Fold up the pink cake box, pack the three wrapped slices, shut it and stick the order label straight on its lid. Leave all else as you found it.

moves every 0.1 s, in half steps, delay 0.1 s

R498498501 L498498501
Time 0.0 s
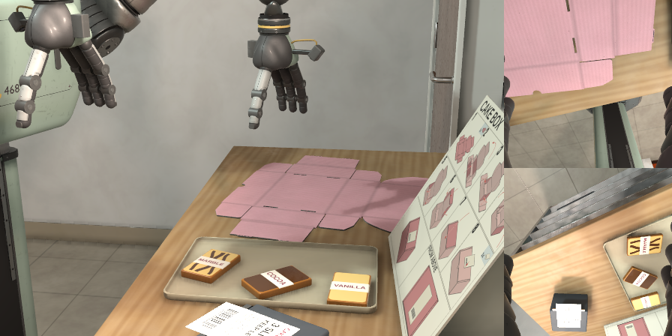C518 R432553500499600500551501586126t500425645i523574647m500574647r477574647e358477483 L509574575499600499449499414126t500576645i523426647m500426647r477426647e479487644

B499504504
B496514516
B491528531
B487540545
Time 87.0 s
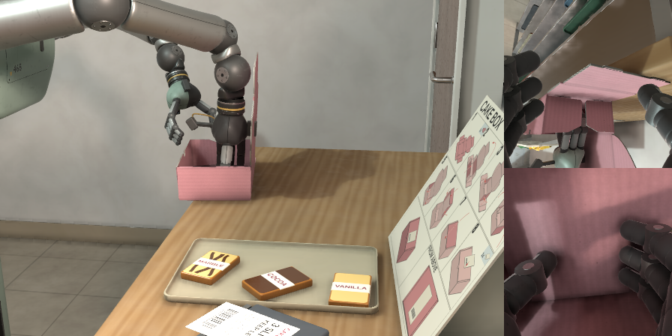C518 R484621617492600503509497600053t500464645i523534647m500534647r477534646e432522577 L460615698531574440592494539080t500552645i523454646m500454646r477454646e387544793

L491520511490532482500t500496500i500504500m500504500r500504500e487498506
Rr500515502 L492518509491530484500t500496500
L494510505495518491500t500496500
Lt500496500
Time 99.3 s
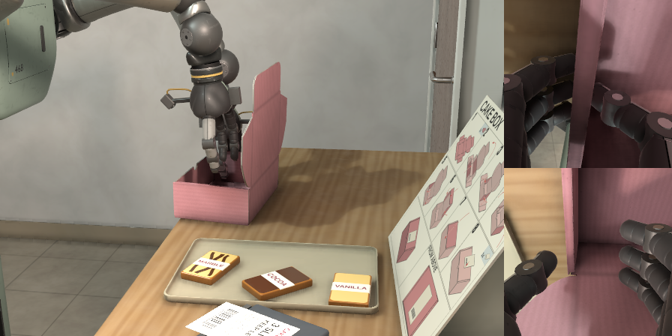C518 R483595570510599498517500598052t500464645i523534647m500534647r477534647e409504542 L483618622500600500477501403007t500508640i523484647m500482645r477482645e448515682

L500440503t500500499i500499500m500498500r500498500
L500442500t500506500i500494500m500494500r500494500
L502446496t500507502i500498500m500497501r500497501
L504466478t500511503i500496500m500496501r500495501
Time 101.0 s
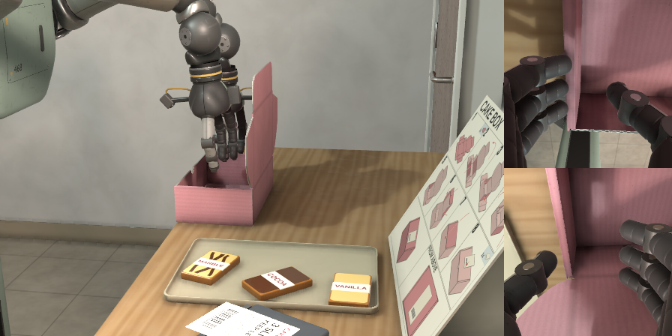C518 R482595570510599498517500598052t500464645i523534647m500534647r477534647e410504542 L485604616502600501478501403032t500525645i523478644m500476646r477476646e443509676

hold
Li500493506m500501500
Li500492505r500500499
L497522500t500502500i500490505m500499499r500499499
L496504498t500503500i500488505m500498499r500498499
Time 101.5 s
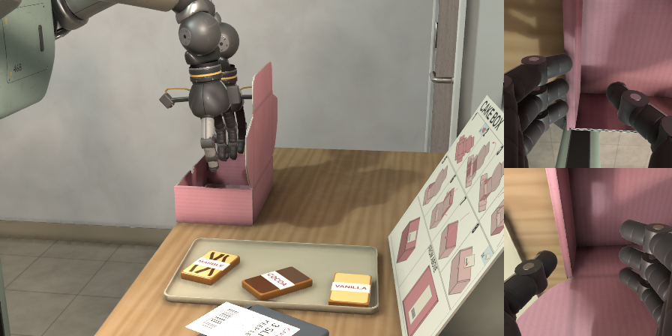C518 R482595570510599498517500598052t500464645i523534647m500534647r477534647e410504542 L485604616503600501478502403032t500525645i523478646m500476647r477476647e443509675

L496480498t500502500
L496458498t500504500i500486503m500496500r500496500
L493444498i500496498
L493460501i500503496m500497500
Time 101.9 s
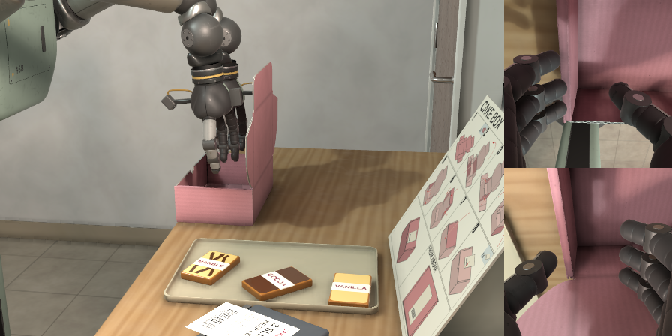C518 R483596570510600499517500598052t500464645i523534647m500534647r477534647e409504542 L485600615500600501477501403036t500528645i523467651m500474646r477474646e442506675

Lt500502500i500506497
hold
hold
hold
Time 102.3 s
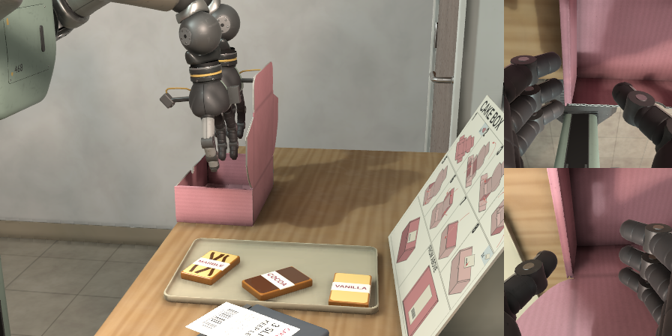C518 R482595570510599498517500598052t500464645i523534647m500534647r477534647e409504542 L484595615500600500477500403042t500530645i523470647m500471646r477472646e440504675

hold
L495498504
L494496505
hold
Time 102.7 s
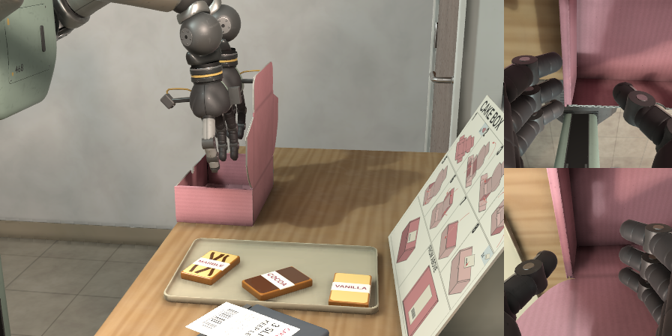C518 R482595570510599498517500598052t500464645i523534647m500534647r477534647e409504542 L484595615500600500477500403042t500531645i523470647m500471646r477472646e441504675

hold
R470474521500502500500t500499500i500501500m500501500r500501500 L485498550
R441448538t500498500i500502500m500502500r500502500 L472496596
R429432549497504500500t500495500i500505500m500505500r500505500e465448499 L466496617
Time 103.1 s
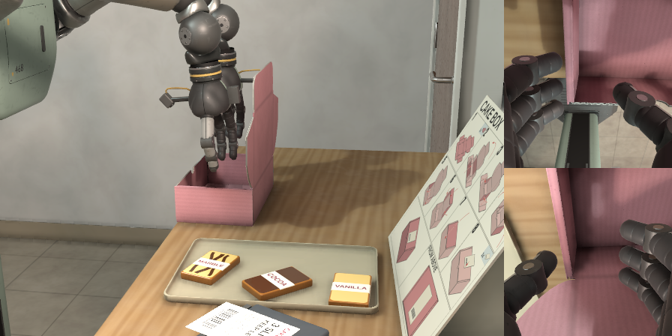C518 R480594571510600499518500598053t500464645i523535647m500534647r477535647e408503541 L483595618500600501477500403042t500531645i523471647m500471646r477472646e442502680

R429434549498504501500t500498500i500501500m500501500r500501500e465444509 L465500615
R432436546501504502500t500496500i500504500m500504500r500504500e464446510 L467506611
R432440541501504502500t500498500i500501500m500501500r500501500e462450512 L469514607
R435440541500504503500t500495500i500505500m500505500r500505500e464452513 L470516603
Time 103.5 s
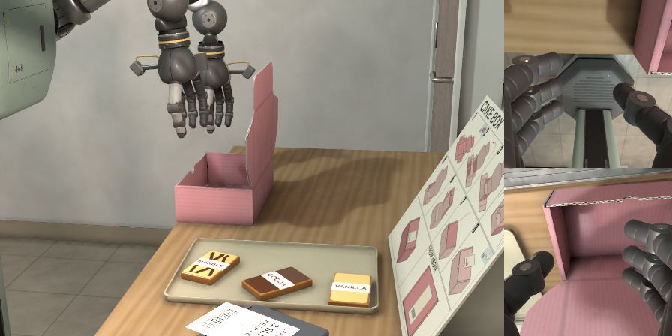C518 R465579582510599498520500598058t500461645i523538647m500537647r477537647e399492541 L476595643501600499477499403042t500531645i523471647m500471646r477472646e444498707

R435438541500504503500t500498500i500501500m500501500r500501500e460448521 L470516606
R439428540500504503500t500496500i500504500m500504500r500504500e457450521 L468514610
R448422535501506502500t500498500i500501500m500501500r500501500e460456521 L467514611
R460414527501506502500t500495500i500505500m500505500r500505500e455448531 L467514608
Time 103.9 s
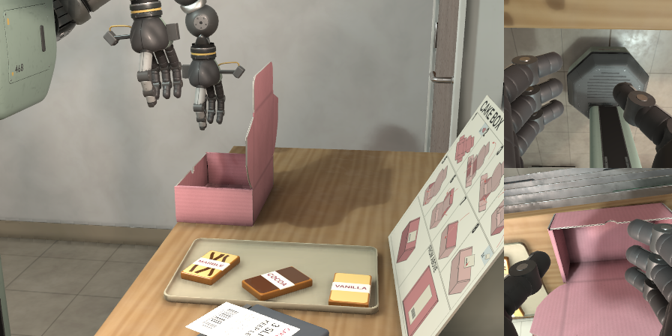C518 R452565590509600498523500597065t500458645i523541647m500540647r477541647e389480544 L470599666500600499477499403042t500531645i523471647m500471646r477472646e441498730

R470408521501506502500t500498500i500501500m500501500r500501500e456448538 L469516604
R473406518500508503500t500496500i500504500m500504500r500504500e462458538 L469516607
R475418517501510504500t500496500i500504500m500504500r500504500e466464540 L470514606e452518585
R485452510501518504500e476472537 L469514607501500502500
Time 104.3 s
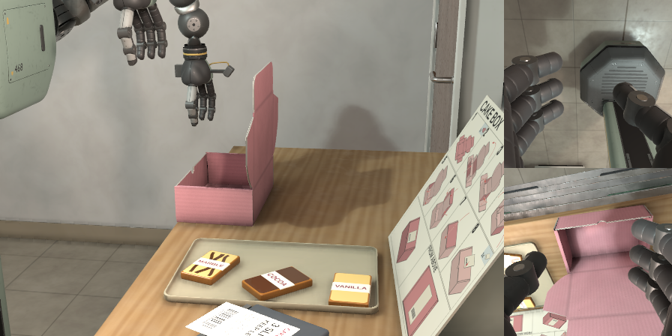C518 R445546595508600498528500596071t500455645i523544647m500543647r477543647e379470550 L463602689501600499477499403042t500531645i523471647m500471646r477472646e433501752

R496486501502524506500e497488521 L469514599
R502502496503518503500e509498508 L480510560
R502504496 L494502518
R498502494500500500500
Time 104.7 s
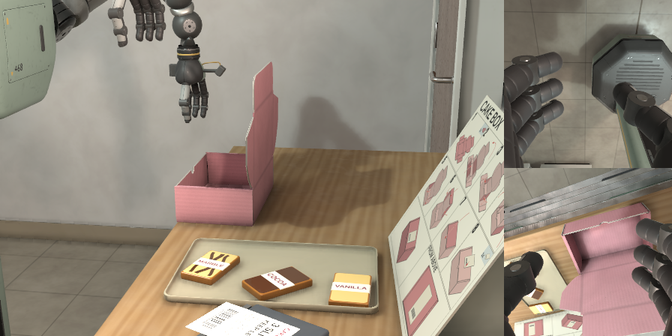C518 R443540597505600498541500591077t500452645i523547647m500547647r477547647e376466555 L457605709500600499477499403042t500531645i523471647m500471646r477472646e421507768

hold
R496498498
hold
hold
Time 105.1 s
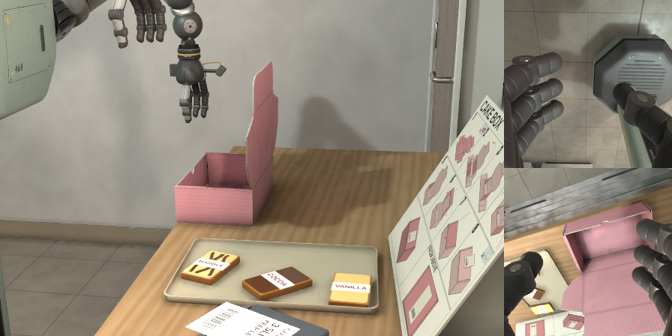C518 R444540596505600498541500591077t500452645i523547647m500547647r477547647e376466555 L457605708500600500477500403042t500531645i523471647m500471646r477472646e422507768

hold
L499498496
hold
hold
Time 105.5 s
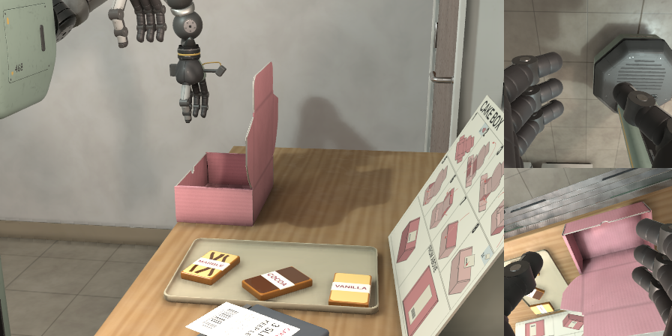C518 R444540596505600498541500591077t500452645i523547647m500547647r477547647e376466555 L457605708500600500477500403042t500531645i523471647m500471646r477472646e422506767

hold
hold
B503495502
B507485505
B512475509
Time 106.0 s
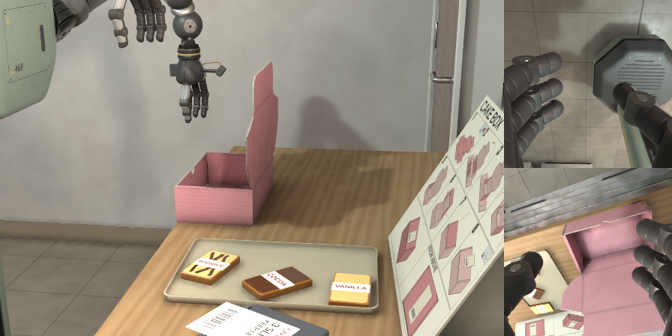C518 R444540596505600498540500591077t500452645i523547647m500547647r477547647e376466554 L457605708500600500477500403042t500531645i523471647m500471646r477472646e422506767

B518466512
B522458514
B526450517
B528446519
